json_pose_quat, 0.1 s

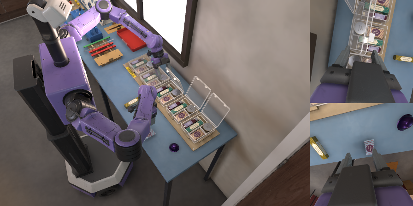R 368 -220 109, 0 0 -100, 21 -98 0, 64. L 567 30 115, 13 -49 -86, -97 -23 -2, 66. Base. Camera 164 -866 1186, 20 55 -81, 93 -36 -1
{"right": {"position": [0.368, -0.220, 0.109], "rotation": [0.000, -0.994, -0.107, 0.000], "gripper": 0.064}, "left": {"position": [0.567, 0.030, 0.115], "rotation": [0.154, 0.755, -0.602, 0.211], "gripper": 0.066}, "base": [0.000, 0.000, 0.000]}

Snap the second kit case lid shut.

{"right": {"position": [0.369, -0.222, 0.109], "rotation": [0.001, -0.994, -0.107, 0.000]}, "left": {"position": [0.531, 0.004, 0.126], "rotation": [0.107, 0.767, -0.618, 0.132]}}
